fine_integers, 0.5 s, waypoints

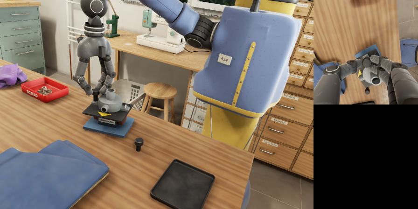R 753 -293 937, 0 -1 -100, -98 20 0, 21, tips 0 -22 176, 15 22 178, -15 21 178. Camera 1272 257 1285, -77 -45 -46, -55 83 11
75335,-29265,93701,19900,-24249,76,2073,0,-2174,17649,1517,2180,17816,-1517,2117,17839

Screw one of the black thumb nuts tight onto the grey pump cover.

75386,-29214,95528,19793,-24335,54,2169,0,-2271,17647,1517,2225,17807,-1517,2154,17826
